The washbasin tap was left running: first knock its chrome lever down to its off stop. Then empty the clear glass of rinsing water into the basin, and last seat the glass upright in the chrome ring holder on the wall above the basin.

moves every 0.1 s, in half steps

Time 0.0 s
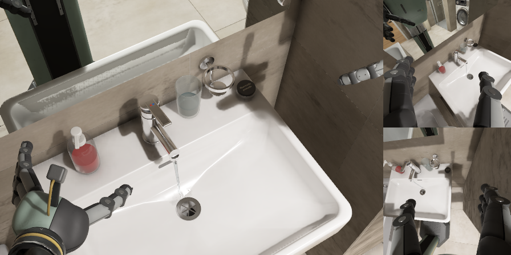C558 R583668398457580542580511560126t500425645i523574647m500574647r477574647e676626331 L462661337505552586595524480126t500576645i523426647m500426647r477426647e417650221

R501498498 L501498498
L508504506500498500500t500496500i500504500m500504500r500504500
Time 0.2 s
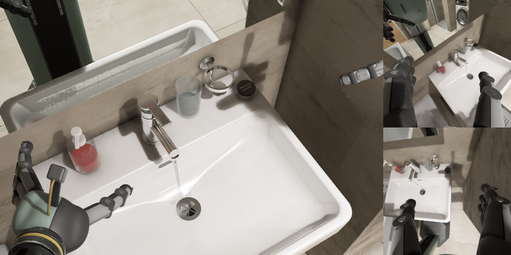C558 R583668398457580542580511559126t500425645i523574647m500574647r477574647e676626331 L462661337505552585595524480126t500576645i523426647m500426647r477426647e417650221

L518514516500494497500t500492500i500508500m500508500r500508500
L534530535496490495500t500490500i500510500m500510500r500510500
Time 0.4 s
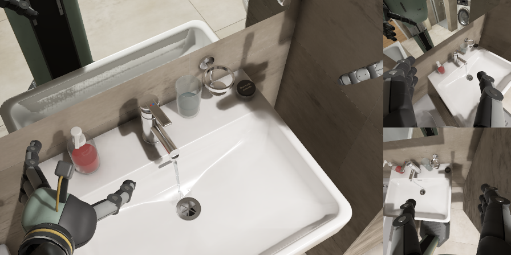C558 R583668398457580542580511560126t500425645i523574647m500574647r477574647e676625331 L465663340503552585596522482121t500570645i523432647m500432647r477432647e416649224

L552544555493484493500t500489500i500510500m500510500r500510500
R501500498 L561550566494482491500t500491500i500510500m500510500r500510500e513464633
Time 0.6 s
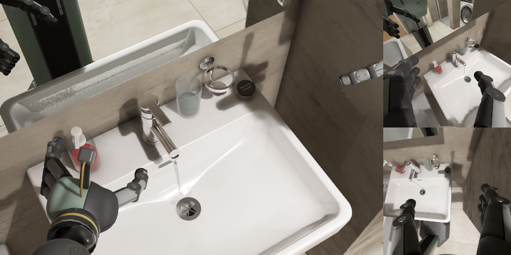C558 R583668398457580542580511559126t500425645i523574647m500574647r477574647e676625331 L469667345501554584597520486112t500566645i523436647m500436647r477436647e416649238

L567552568494480491500t500492500i500511500m500511500r500511500e527442630
L565550564493480493500t500494500i500511500m500511500r500511500e540430625
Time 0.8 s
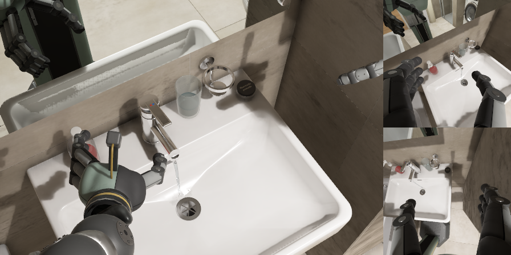C558 R583669398458580542580511559126t500425645i523574647m500574647r477574647e676625331 L476673353497556583599515493101t500561646i523442647m500442647r477442647e419642252

L562550562493480493500t500494500i500511500m500511500r500511500e555426619
L560550563496480492500t500494500i500504500m500504500r500504500e567434615
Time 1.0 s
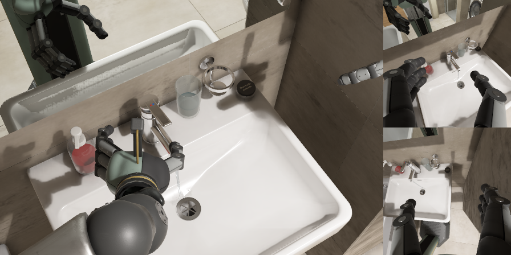C558 R583668398458580542580511559126t500425645i523574647m500574647r477574647e676626331 L483679360493558581599512500092t500558646i523449647m500449647r477449647e425634265

L562550564496480492500t500493499i500504500m500504500r500504500e579444613
L562552564494480491500t500492499i500503500m500503500r500503500e585462608
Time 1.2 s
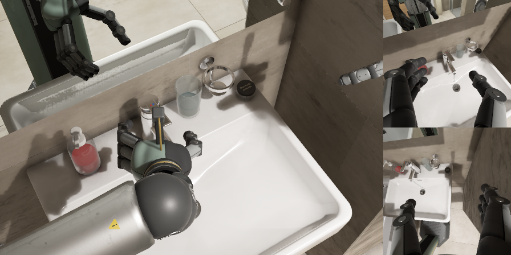C558 R583668398457580542580511559126t500425645i523574647m500574647r477574647e677625331 L491686369488561579599508509085t500554645i523451647m500451647r477451647e433628278

L560550563494482491500t500499500e586484599
L562550564494482491500t500487500i500510500m500510500r500510500e594488592
